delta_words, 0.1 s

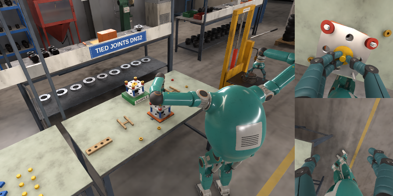R 911 890 1538, 0 100 0, 86 -1 -52, 121, tips 0 -70 145, 12 68 146, -12 68 147. L 64 976 1343, 0 100 0, 55 0 84, 3, tips 0 11 145, 12 -11 146, -12 -8 146. Base. Camera 1111, -3 57 82, 100 5 0

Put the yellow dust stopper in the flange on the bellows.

R right 0 close 1t500500500i500499500m500500500 L down 6 near 1 tipaway 0 close 3t500487494i500514494m500505498 B500500500
